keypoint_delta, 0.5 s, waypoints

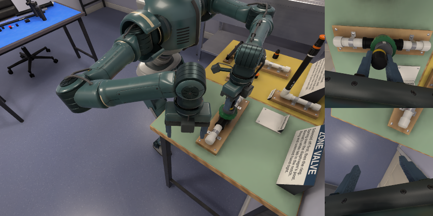R 44 456 272, 0 100 0, 100 0 -7, 86. L 224 508 422, 0 100 0, 75 0 66, 29. Base. Camera 638, -4 77 63, 100 6 0

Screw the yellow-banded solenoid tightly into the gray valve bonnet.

R500500500500500500500500500 L499500499524500521475500484 B500500500
